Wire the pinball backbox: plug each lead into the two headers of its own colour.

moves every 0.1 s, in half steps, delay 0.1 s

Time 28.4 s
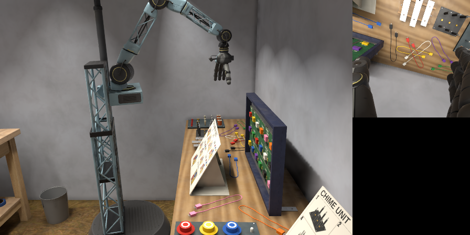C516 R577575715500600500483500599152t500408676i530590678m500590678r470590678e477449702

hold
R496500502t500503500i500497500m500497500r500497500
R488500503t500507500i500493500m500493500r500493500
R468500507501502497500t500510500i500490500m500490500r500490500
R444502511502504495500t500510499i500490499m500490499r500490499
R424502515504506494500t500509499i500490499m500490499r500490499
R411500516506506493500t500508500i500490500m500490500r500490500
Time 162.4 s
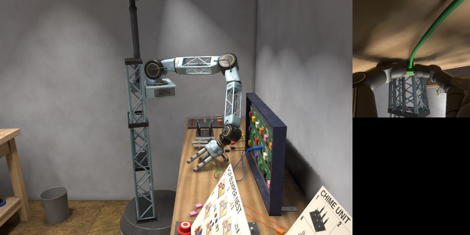C516 R532687643442574534439489421009t500480658i530620661m500513660r470614666e581550697

R501494502t500509496m500486493r500499500
R501482502t500510495i500492506m500485492r500504498
R498466501t500511495i500492506m500485492r500504497
R499452498502498499500i500492505r500503498
R500440494502496499500i500492505r500498501e501460513
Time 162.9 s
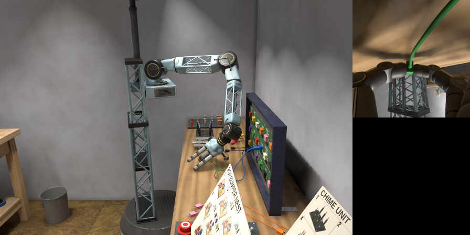C516 R532682643442574535439490421007t500481658i530611668m500512659r470608670e581544698

R500432485502492499500i500492505r500495503
R497422473502488499500i500492505r500497502
R496416460502482499500i500493504m500484491r500496502
R495412452503478501500
R496412450503476501500
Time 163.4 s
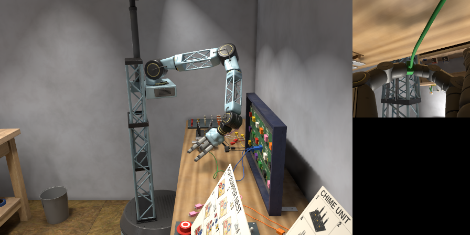C516 R531663637440574529448492415007t500482658i530600675m500512660r470604672e580531701

R498412449502476499500i500498501r500497501
R496412450502476499500r500496502e492448516
R496410450502476499500
R496412450503476501500r500496502
R496412450502476499500
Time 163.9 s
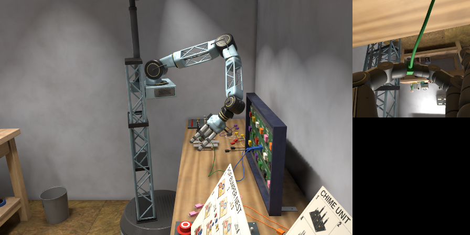C516 R530641624436575518467494406007t500482658i530598676m500512660r470599675e577516703

R495414446500476500500
R493416442500476500500
R491420438503476501500r500498501
R488422436503476501500
R487424434503476501500
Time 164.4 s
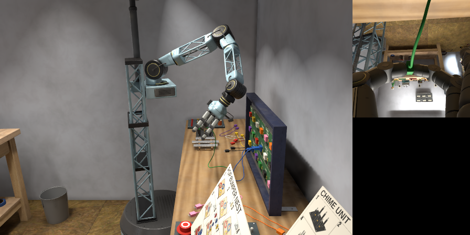C516 R529619609434575505487496401007t500482658i530597676m500512660r470596676e572504703

R487424434500476500500
R489424433500476500500e479466491
R487424434502476499500e477466492
R487424434503476501500e476466489
R486422432503476501500
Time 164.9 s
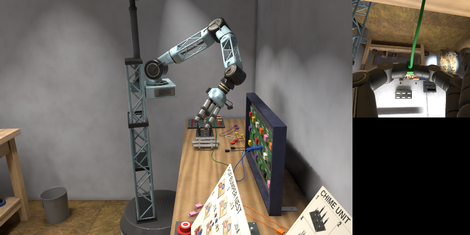C516 R525600591435575493508497400007t500482658i530597676m500512660r470595676e566494699

R486424432500476500500
R486424432500476500500
R489426437500474500500
R490428439503474501500
R491436447502476499500
